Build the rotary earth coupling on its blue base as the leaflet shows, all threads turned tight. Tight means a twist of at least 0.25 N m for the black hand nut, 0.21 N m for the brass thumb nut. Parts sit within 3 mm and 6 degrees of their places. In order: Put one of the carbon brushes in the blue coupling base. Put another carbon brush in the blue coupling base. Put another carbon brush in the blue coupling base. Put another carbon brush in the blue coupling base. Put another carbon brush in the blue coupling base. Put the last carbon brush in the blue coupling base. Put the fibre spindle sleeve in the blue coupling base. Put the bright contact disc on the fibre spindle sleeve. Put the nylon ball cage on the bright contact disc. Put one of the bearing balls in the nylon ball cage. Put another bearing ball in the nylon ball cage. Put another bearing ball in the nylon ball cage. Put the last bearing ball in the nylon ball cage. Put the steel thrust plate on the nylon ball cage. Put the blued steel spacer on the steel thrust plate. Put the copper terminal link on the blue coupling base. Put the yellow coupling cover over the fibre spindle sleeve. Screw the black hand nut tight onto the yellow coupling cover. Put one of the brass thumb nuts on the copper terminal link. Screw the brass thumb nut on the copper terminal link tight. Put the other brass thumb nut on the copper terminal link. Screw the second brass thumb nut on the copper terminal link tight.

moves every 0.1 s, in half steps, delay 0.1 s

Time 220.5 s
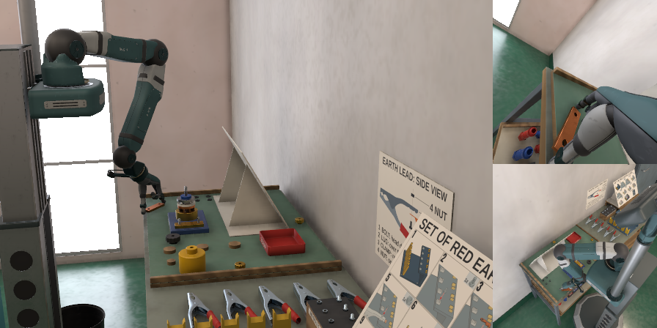C515 R419668747513599498550495587069t515490624i515604624m506544574e425537751

R493500486
R495500488
R497500495
R501500502
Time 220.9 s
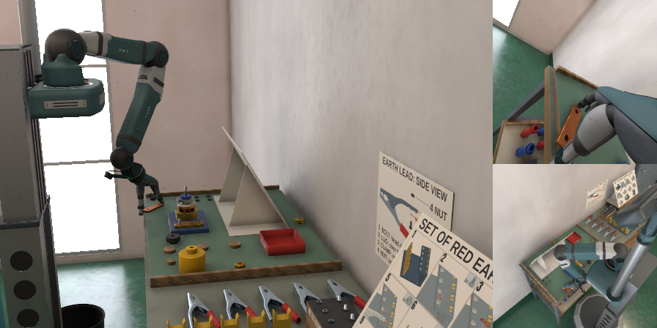C515 R418668744513599498551495586070t515490624i515605624m506544574e426538751

R504498507i500498501
R504498507i500498501
Ri500499500
hold
